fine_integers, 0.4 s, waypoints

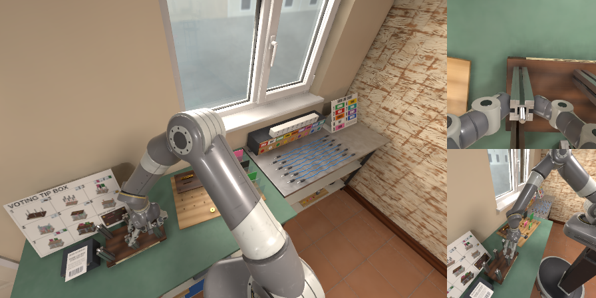R 398 410 144, 0 2 -100, -33 94 2, 17, tips 0 -21 174, 30 105 172, 0 19 176, -30 98 175. Base. Camera 21 144 962, 71 -11 -70, -15 -99 0
39768,41040,14388,-5240,30962,393,1714,0,-2142,17441,3034,10465,17249,0,1902,17639,-3034,9834,17504,0,0,0

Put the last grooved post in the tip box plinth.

39736,41001,14272,-5242,30975,391,2515,0,-2614,17448,3034,9964,17477,0,2362,17672,-3034,9892,17497,2,0,2
